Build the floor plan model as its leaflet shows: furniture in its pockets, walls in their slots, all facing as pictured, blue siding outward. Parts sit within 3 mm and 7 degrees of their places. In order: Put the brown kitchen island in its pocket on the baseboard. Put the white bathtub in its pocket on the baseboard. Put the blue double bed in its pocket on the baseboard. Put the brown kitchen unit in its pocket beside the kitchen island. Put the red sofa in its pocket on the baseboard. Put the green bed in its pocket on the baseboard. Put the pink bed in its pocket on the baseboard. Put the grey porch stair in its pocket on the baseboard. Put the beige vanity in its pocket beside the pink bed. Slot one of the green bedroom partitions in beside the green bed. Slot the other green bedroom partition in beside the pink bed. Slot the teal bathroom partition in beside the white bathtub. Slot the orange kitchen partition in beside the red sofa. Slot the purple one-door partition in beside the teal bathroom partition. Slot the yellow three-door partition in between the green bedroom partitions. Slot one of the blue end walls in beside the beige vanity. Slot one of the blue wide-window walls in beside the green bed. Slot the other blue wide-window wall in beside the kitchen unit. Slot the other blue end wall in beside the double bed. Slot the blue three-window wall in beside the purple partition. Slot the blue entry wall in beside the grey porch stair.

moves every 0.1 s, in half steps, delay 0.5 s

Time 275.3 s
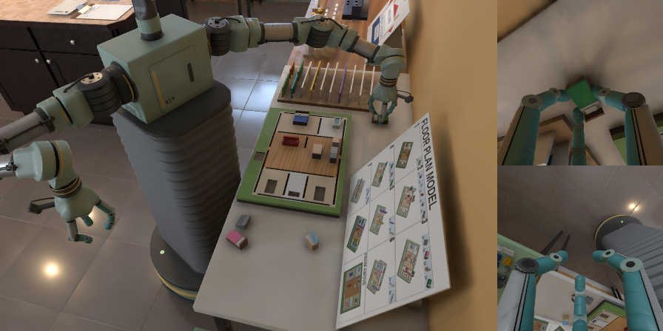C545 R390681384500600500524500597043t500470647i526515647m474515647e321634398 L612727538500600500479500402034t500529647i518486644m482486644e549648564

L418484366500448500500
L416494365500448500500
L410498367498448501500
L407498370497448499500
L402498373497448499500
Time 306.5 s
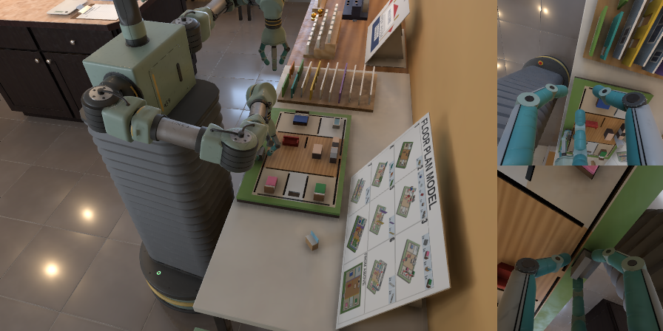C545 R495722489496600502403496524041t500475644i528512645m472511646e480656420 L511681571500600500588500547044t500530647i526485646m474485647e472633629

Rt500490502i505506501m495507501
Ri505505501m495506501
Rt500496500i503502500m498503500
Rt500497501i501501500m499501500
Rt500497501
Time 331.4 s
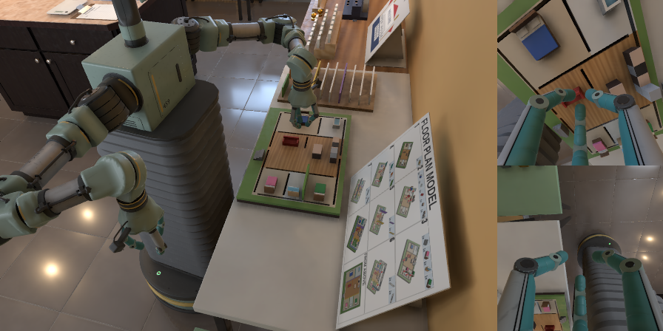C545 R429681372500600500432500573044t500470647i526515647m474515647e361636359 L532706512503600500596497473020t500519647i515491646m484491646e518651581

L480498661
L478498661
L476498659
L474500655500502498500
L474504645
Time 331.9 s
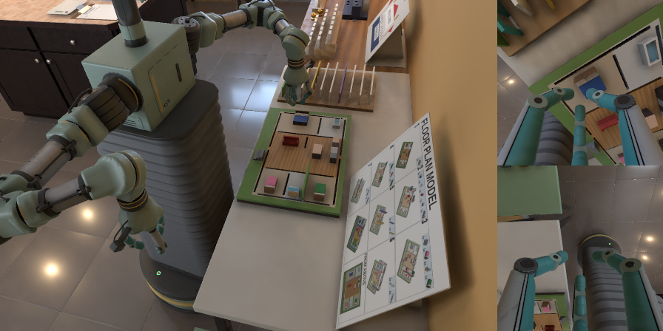C545 R429681372500600500432500573044t500470647i526515647m474515647e361636359 L530706547503600499596496472023t500519647i517490647m483490646e498645611

L477516617
L484524580
L491520542
L496510518
hold
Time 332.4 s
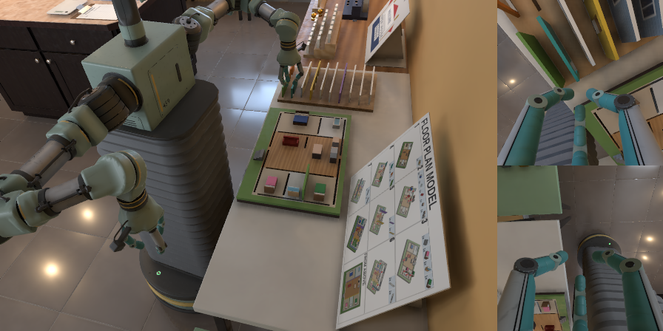C545 R429681372500600500432500573044t500470647i526515647m474515647e361636359 L526706578503600499596497472023t500519647i517490647m483490646e472634629

hold
hold
L498498500
hold
L498498498
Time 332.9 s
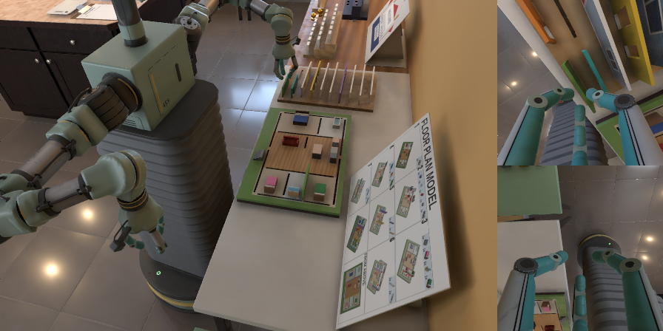C545 R429681372500600500432500573044t500470647i526515647m474515647e361636359 L522710598504600499595496471023t500519647i517490647m483490646e462629632

L498500496
hold
hold
hold
L498506500
L498518498t500495500i496502500m503502500
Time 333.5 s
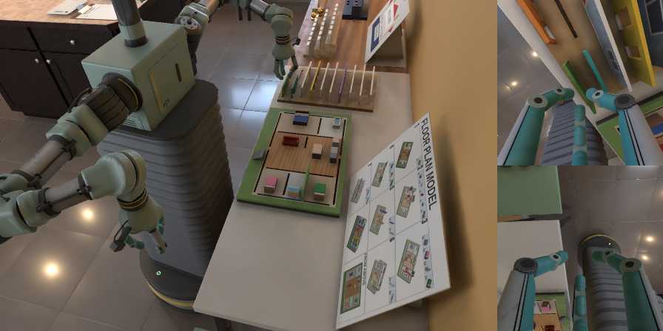C545 R429681372500600500432500573044t500470647i526515647m474515647e361636359 L522710598504600499596496471023t500519647i517490647m483490646e462629632

L498528498t500494500m504502500
L500532498t500494500i496502500m504502500
L498528500t500495500i495503500m504502500
L498522500t500499500i499501500m501501500
L498512500500500500500t500493496i492505495m508505495
Lt500486492i484510489m516510489
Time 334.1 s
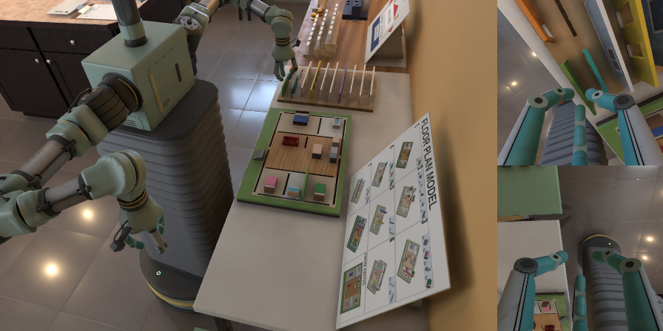C545 R429681372500600500432500573044t500470647i526515647m474515647e361636359 L522713597504600499596496471019t500517647i516491647m484491647e463630632

Lt500483490i481511487m519511487
Lt500481489i482513486m518512487
Lt500476485i477516480m523516481
Lt500476484i476516479m523516479
Lt500475483i476517478m524516479
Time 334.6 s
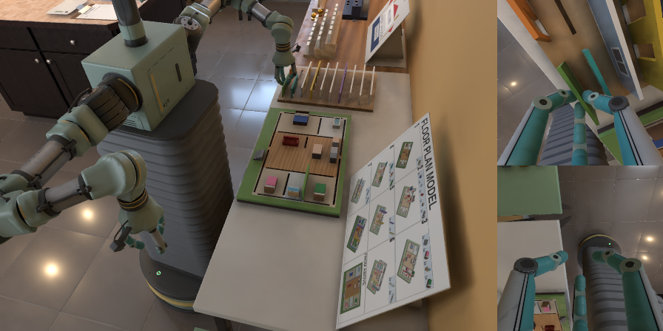C545 R429681372500600500432500573044t500470647i526515647m474515647e361636359 L522718597504600499596496471007t500512646i509494645m491493645e465631631

hold
hold
L498484500
L498468500
L498444500e486494504
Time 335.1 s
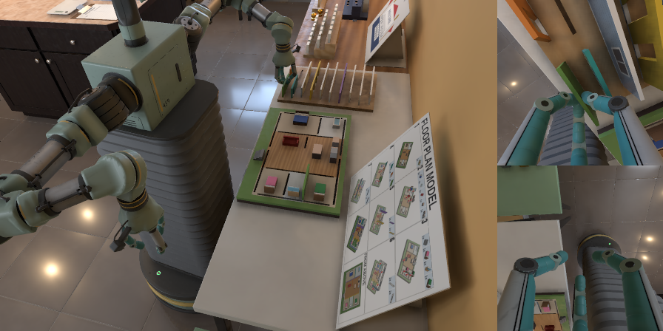C545 R429681372500600500432500573044t500470647i526515647m474515647e361636359 L522718597504600499596496471001t500510645i505494643m495494643e465631631

L498428494t500476484e486498504
L497422466
L494426430
L491446390
L488466364502500500500
L488482350
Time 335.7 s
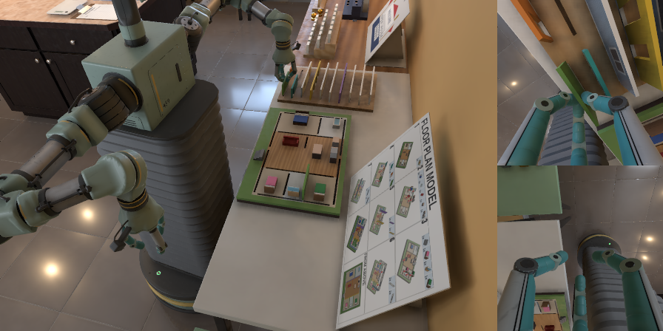C545 R429681372500600500432500573044t500470647i526515647m474515647e361636359 L522714597504600499596496471001t500510645i505494643m495494643e464630632

L486492344502498500500
L486496344
L486498344
L488496346
L488496346500500498500
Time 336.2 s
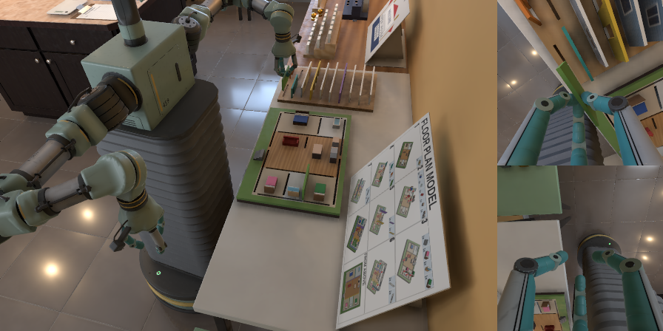C545 R429681372500600500432500573044t500470647i526515647m474515647e361636359 L521701581504600499596496471001t500510645i505494643m495494643e469632630

L486498346502498498500
L486498344
L486498344
L486498346
L486498346500500500500
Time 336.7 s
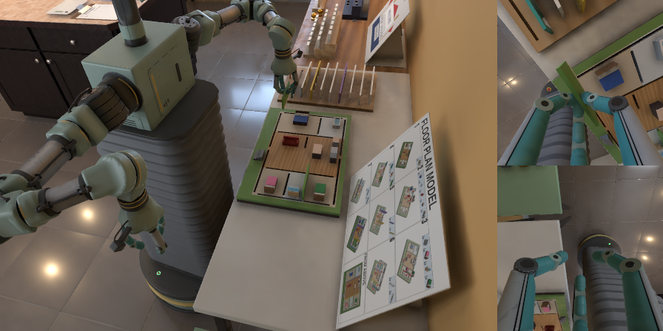C545 R429681372500600500432500573044t500470647i526515647m474515647e361636359 L519700548504600500596496472001t500510645i505494643m495494643e494643614

L486498348
L488498346500498498500
L488498348500498498500
L488502348e514484340
L486506350
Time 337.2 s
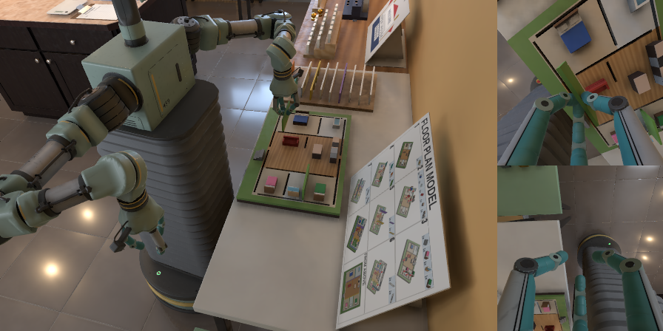C545 R429681372500600500432500573044t500470647i526515647m474515647e361636359 L517700514505600502596496473001t500510645i505494643m495494643e517651583

L488518356500500498500
L489528370
L492542406
L493546442e482518438
L497536476e491508472
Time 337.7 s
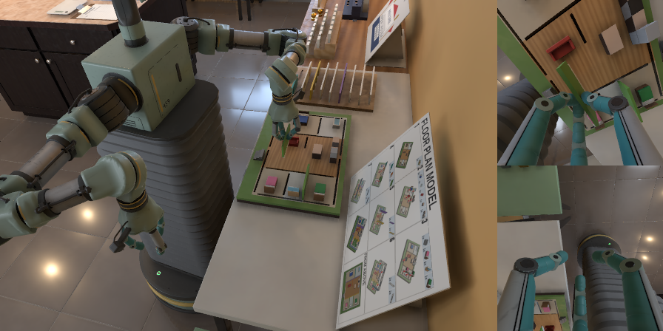C545 R429681372500600500432500573044t500470647i526515647m474515647e361636359 L515700481505600503596496473001t500510645i505494643m495494643e525651547

Le496500486
L500502502
hold
hold
hold
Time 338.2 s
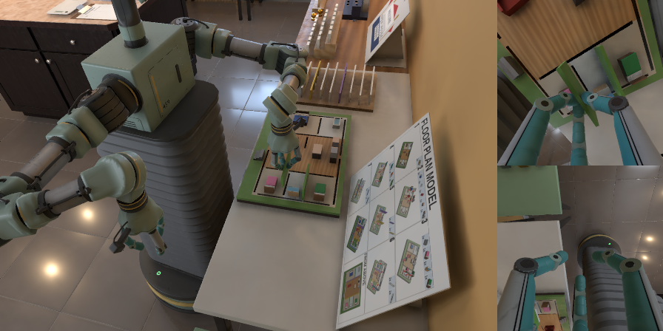C545 R429682372500600500432500573044t500470647i526515647m474515647e361636359 L513707455506600504596496473001t500510645i505494643m495494643e522653522

hold
hold
L500496506
hold
L500496504502498500500
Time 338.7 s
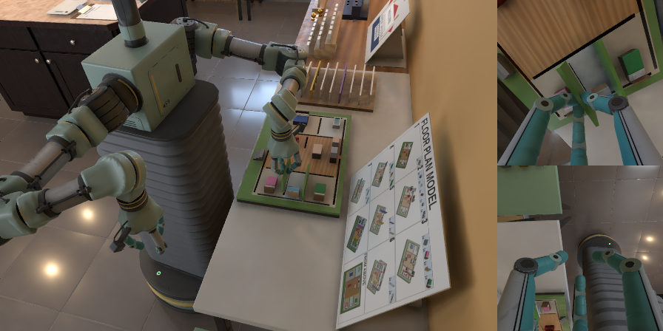C545 R429681372500600500432500573044t500470647i526515647m474515647e361636359 L513710454506600503596495473001t500510645i505494643m495494643e522652521

hold
L498498502
hold
L498502504500500502500
L500510504500498504500
L500516502502498504500
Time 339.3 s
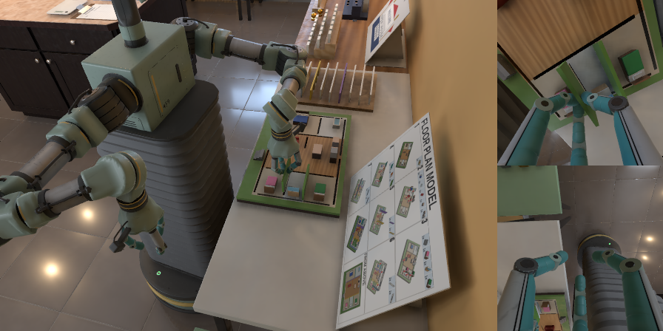C545 R429681372500600500432500573044t500470647i526515647m474515647e361636359 L513710454506600503596495474001t500510645i505494643m495494643e522652522

L500518502
L498514498502500502500
L496508496
L496506496
L496506500498500500500
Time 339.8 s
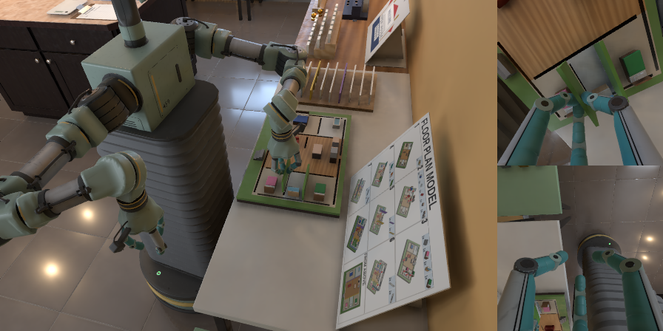C545 R429681372500600500432500573044t500470647i526515647m474515647e361636359 L513710454505600504597496474001t500510645i505494643m495494643e522653521

L498508506494500500500
L500510510490500502500
L500510510490500502500t500487493i487509491m513509491
L500506508t500499500i499500500m501500500
Lt500501500i501499500m499499500
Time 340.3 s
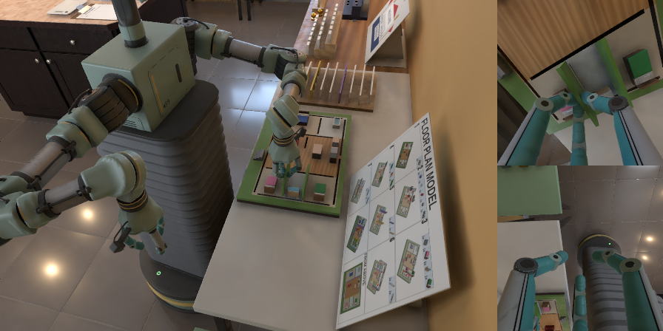C545 R429681372500600500432500573044t500470647i526515647m474515647e361636359 L513714453503600506597498475001t500510645i505494643m495494643e521654520

Lt500503500i502499500m498499500
Lt500503499i503499499m497499499
L500498502t500508500i507497501m493497501
Lt500509500i509497502m491497502
Lt500507501i509497503m491497503
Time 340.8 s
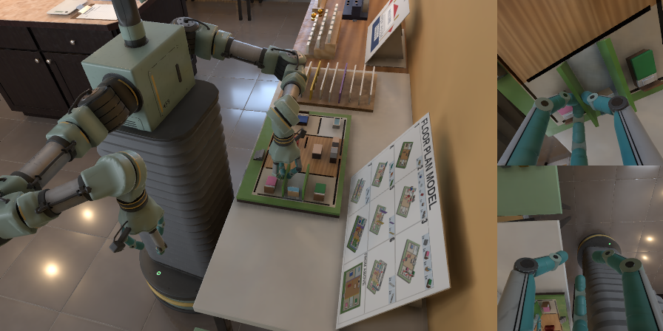C545 R429681372500600500432500573044t500470647i526515647m474515647e361636359 L513716454502600501597498475003t500511646i506494644m495494643e521658524

Lm493498502
Li504499501
hold
hold
L498486502
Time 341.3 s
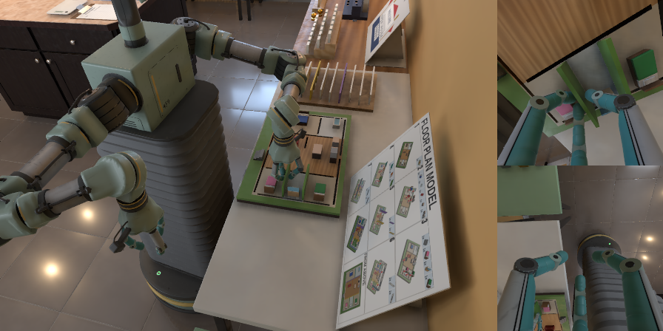C545 R429681372500600500432500573044t500470647i526515647m474515647e361636359 L513716454502600501597498475018t500519646i513491645m488491644e521658524

L498474506
L501456524
L505448550t500497500i498501500m502502500
L512452590t500494498i493504497m507504497
L517468624t500497500i498501500m502501500
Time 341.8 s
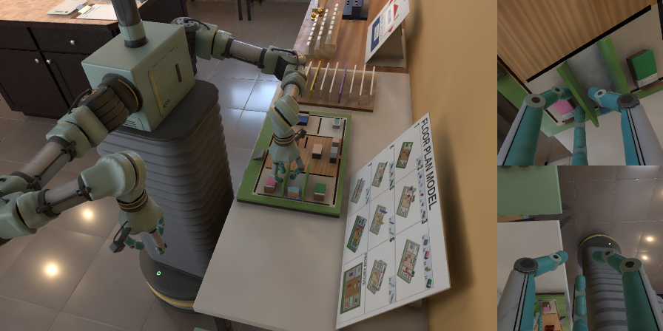C545 R429681372500600500432500573044t500470647i526515647m474515647e361636359 L513716454502600501597498475029t500523647i519489646m481489646e521658524

L520484650500502500500t500493497i491505496m508505496
L520494658t500502500i502499501m497499501e500500652
L520496658t500502501m498499502
L520498656
L520498656500502500500
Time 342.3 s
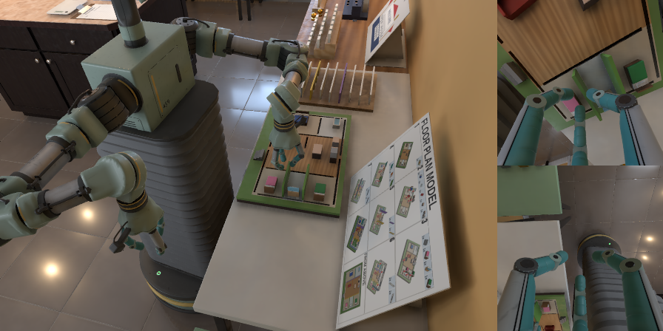C545 R429682372500600500432500573044t500470647i526515647m474515647e361636359 L514707463503600500597498475021t500519646i516491645m485491645e524653530

L520498656
L520498658i500500501
L520498658
L520498658500502500500
L520498658
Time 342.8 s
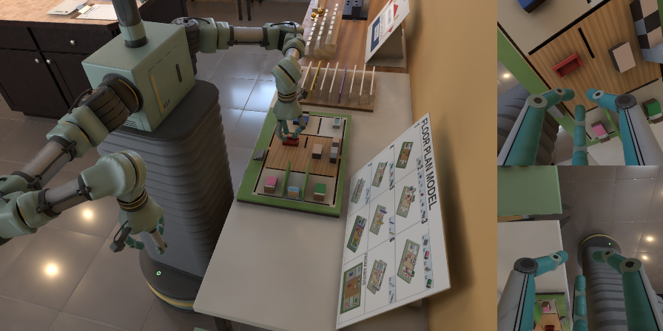C545 R429681372500600500432500573044t500470647i526515647m474515647e361636359 L519706496503600500597497474023t500520646i516491646m483490647e523651563

L520498658
L520498658500502498500
L520498656
L520498656
L520498656
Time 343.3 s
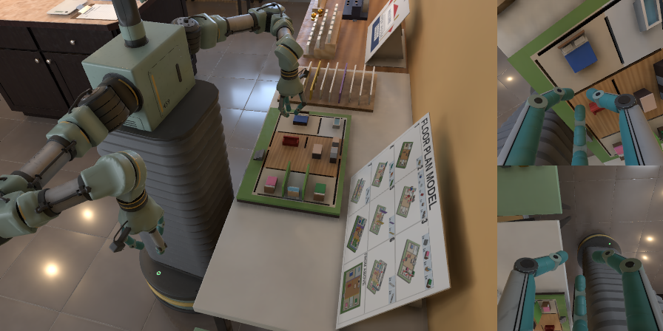C545 R429681372500600500432500573044t500470647i526515647m474515647e361636359 L523706530503600499596497473023t500520647i517490647m483490647e510647596

L520498656
L520500650
L518504640500502498500
L513514610
L508522580
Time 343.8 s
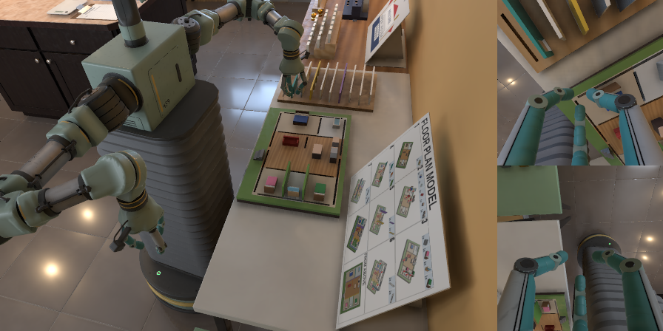C545 R429681372500600500432500573044t500470647i526515647m474515647e361636359 L527706560503600499596496472023t500520647i517490647m483490647e487640620

L503520542
L500510518502500500500
hold
L498498498
hold
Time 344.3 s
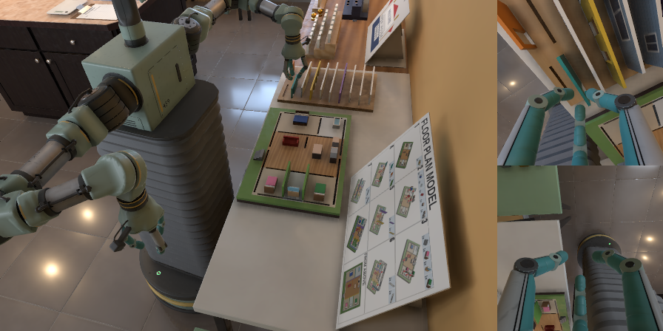C545 R429681372500600500432500573044t500470647i526515647m474515647e361636359 L532708593504600498596496471023t500520647i517490647m483490647e471635629

L498498500
hold
hold
hold
hold
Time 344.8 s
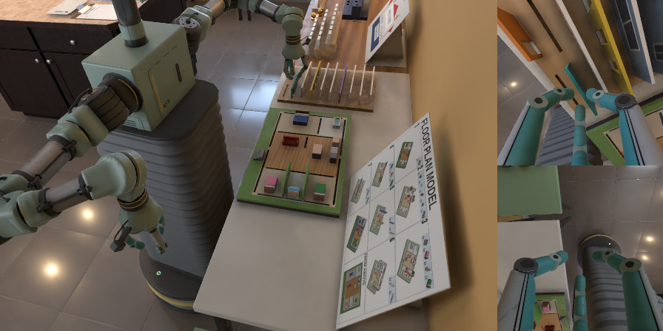C545 R429681372500600500432500573044t500470647i526515647m474515647e361636359 L532710596504600499596496471023t500520647i517490647m483490647e470634630

L496498498
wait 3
L498508500
L498518498t500496500i496502500m504502500
L498528498t500495500i495503500m505503500
L498532498t500495500i495503500m505503500
L498528500t500495500i495503500m505503500
L498522500t500497499i495503498m505503498
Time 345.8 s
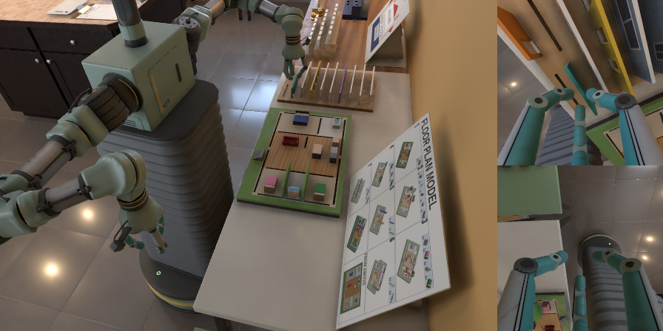C545 R429681372500600500432500573044t500470647i526515647m474515647e361636359 L532710596504600499596496471023t500520647i517490647m483490647e470634630

L498512500t500490495i486508492m514508492
Lt500484490i480512485m520512485
Lt500485492i483511488m517511488
Lt500483490i482512486m518512486
Lt500477485i476516478m524516478
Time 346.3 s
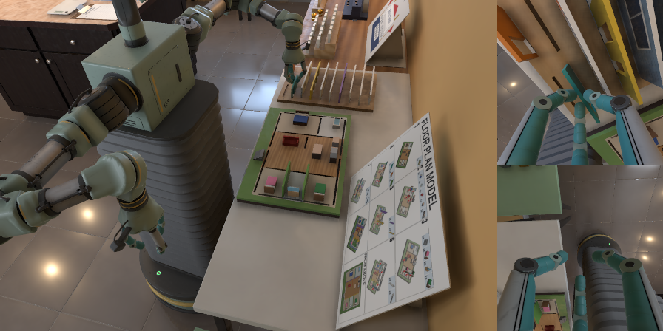C545 R429681372500600500432500573044t500470647i526515647m474515647e361636359 L532716596504600499596496471012t500514647i512493647m488493647e471635629

Lt500476485i475516477m525516477
Li474517477m526517477
Lt500476485
hold
hold
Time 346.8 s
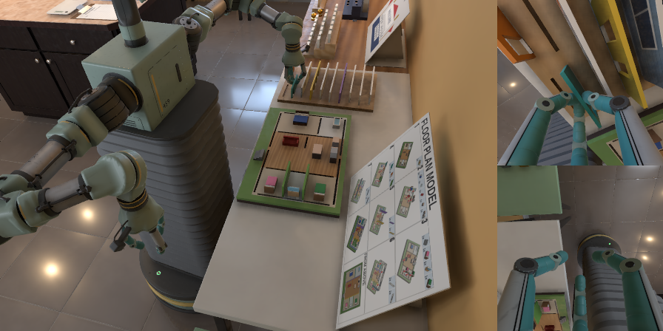C545 R429681372500600500432500573044t500470647i526515647m474515647e361636359 L532718596504600499596496471002t500512645i506495644m494495644e472636629

L498484500
L498468500
L498444500
L498428496
L503416478
L511416454
L522440413502500500500
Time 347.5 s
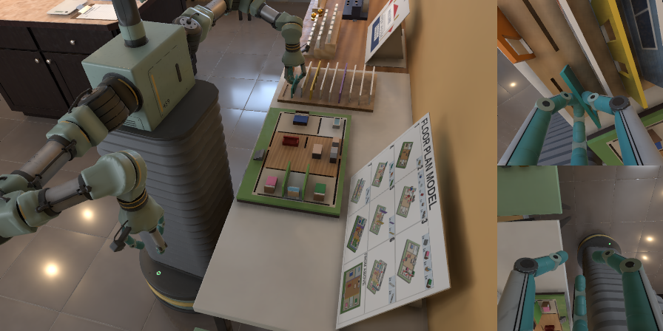C545 R429681372500600500432500573044t500470647i526515647m474515647e361636359 L532718596504600499596496471001t500511645i505495644m495495644e472635629

L531468381
L538490357504498500500e612534437
L540496351e618528423
L538496351504498500500e618524411
L536498353504498500500
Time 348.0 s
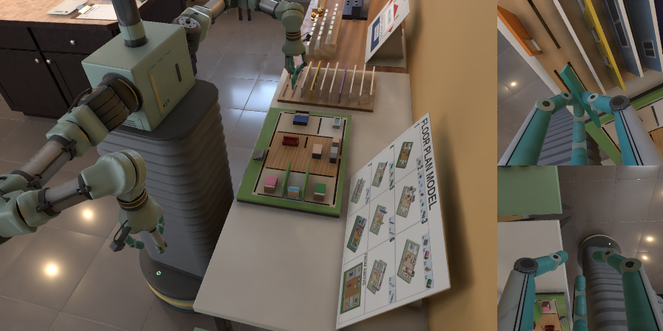C545 R429681372500600500432500573044t500470647i526515647m474515647e361636359 L533703593504600499596496471001t500511645i505495644m495495644e471634629

L536498353504498500500
L536500353
L534512363502498498500
L529528381502498498500
L518546424
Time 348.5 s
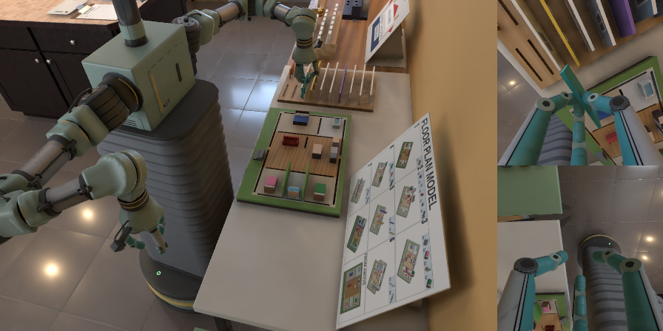C545 R429681372499600500432500573044t500470647i526515647m474515647e361636359 L541700564504600501596496472001t500511645i505495644m495495644e492640617

L507552462
L502540492
L498520502
hold
hold
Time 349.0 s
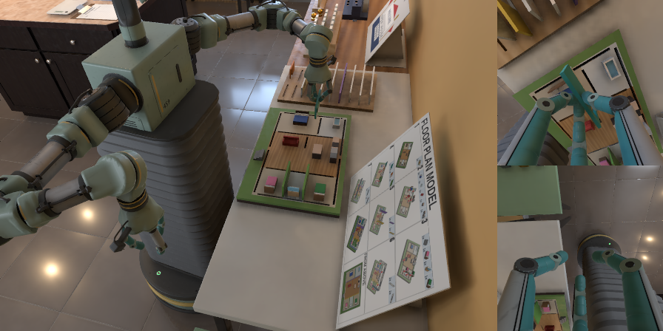C545 R429681372500600500432500573044t500470647i526515647m474515647e361636359 L549702534504600504596497473001t500511645i505495644m495495644e512644593

hold
L500506502500500502500
L500514504
L500520502
L498518500502500502500
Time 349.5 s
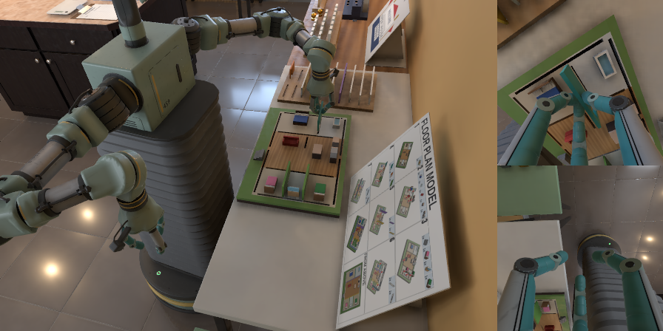C545 R429681372500600500432500573044t500470647i526515647m474515647e361636359 L550709529505600504596497473001t500511645i505495644m495495644e514649589

L498512496
L496506496
L496504496498500500500
L498506500496500500500
L498510506492500500500
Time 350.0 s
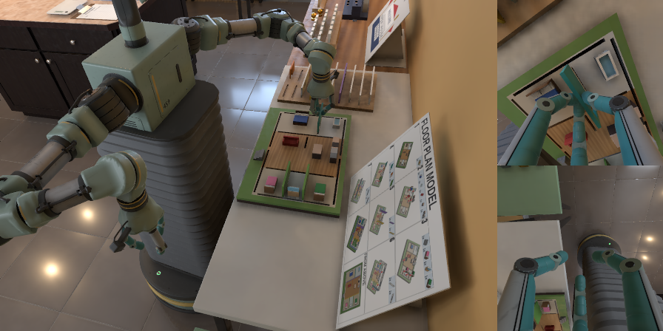C545 R429681372500600500432500573044t500470647i526515647m474515647e361636359 L550712529504600504596498473001t500511645i505495644m495495644e514650589

L500512510490500502500t500482489i480513483m520513483
Lt500494497i493505495m507505495
L500504506494500502500t500501500i501500500m499500500
Lt500502500i502499500m498499500
Lt500503500i502499500m498499500
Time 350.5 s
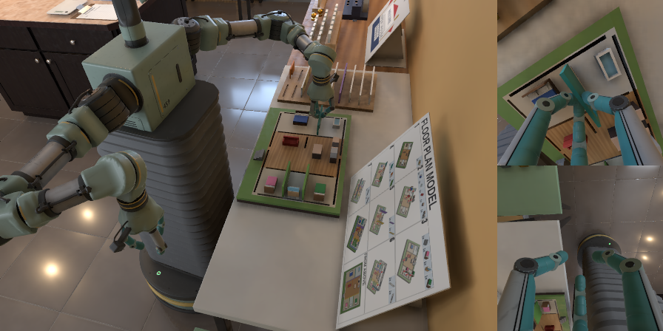C545 R429681372500600500432500573044t500470647i526515647m474515647e361636359 L550714529503600504596499473001t500511645i505495644m495495644e514651588

Lt500503500i503498500m497498500
Lt500509500i509496501m491496501
Lt500508501i510496502m490496502
Lt500505501i509497502m491497502
Lm495498501
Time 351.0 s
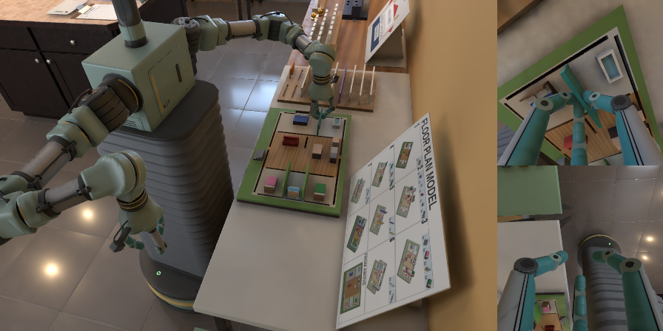C545 R429681372500600500432500573044t500470647i526515647m474515647e361636359 L550716529502600499596498473006t500514646i507494644m493494644e513653590

hold
hold
Lm499500500
L498492500
L498482500
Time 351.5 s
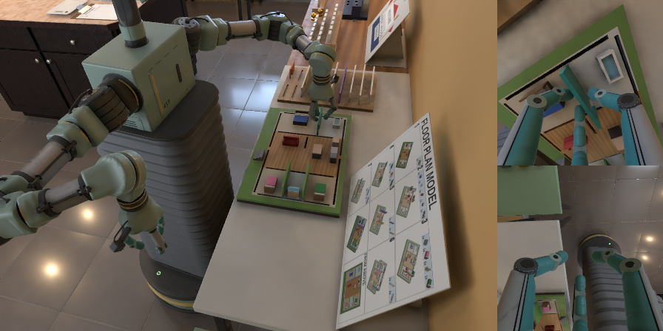C545 R429681372500600500432500573044t500470647i526515647m474515647e361636359 L550716530501600499596498473025t500522646i516490646m484490646e513653590

L500466514
L505450536
L510448574t500498499i497502499m502501499
L515460614t500491496i489507495m511506495
L518476644t500497499i496502499m504502499
L518488660500502498500t500491496i489506494m512507494
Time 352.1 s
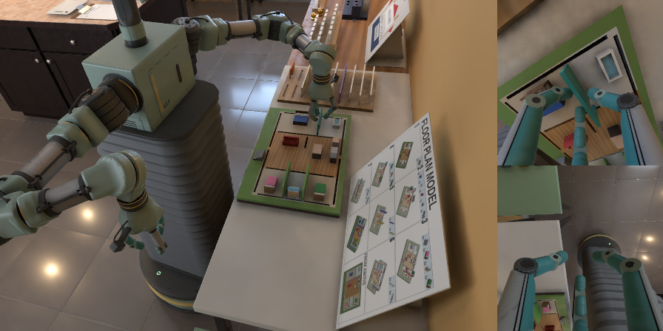C545 R429681372500600500432500573044t500470647i526515647m474515647e361636359 L550714529501600499596498473028t500522647i519489646m481489646e513652590

L512494662t500502501i501499501m498499501
L506498664t500495498i493504497m507504497
L494498662t500505503i508495504m493496504
L486498662m494496504
L474498659500502498500t500505503m493496504
